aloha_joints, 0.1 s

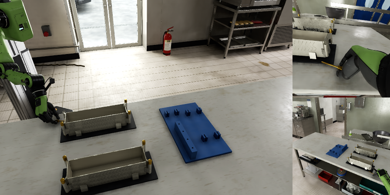R joints 39 27 60 -63 70, 683 -470 14, 42 14 -90, 31 -95 -1, 9, tips 16 29 124, 16 64 125, 6 44 72, -10 41 63. Torso joints 724. Base. Camera 1358 -1029 712, -26 76 -60, 95 32 0
[0.683, 0.478, 1.052, -1.101, 1.230, 0.10, 0.016, 0.029, 0.124, 0.016, 0.064, 0.125, 0.006, 0.044, 0.072, -0.010, 0.041, 0.063, 0.724, 0.000, 0.000, 0.000]

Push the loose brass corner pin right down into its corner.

[0.685, 0.478, 1.043, -1.094, 1.229, 0.15, 0.015, 0.026, 0.124, 0.015, 0.067, 0.125, 0.006, 0.044, 0.074, -0.010, 0.041, 0.066, 0.724, 0.000, 0.000, 0.000]
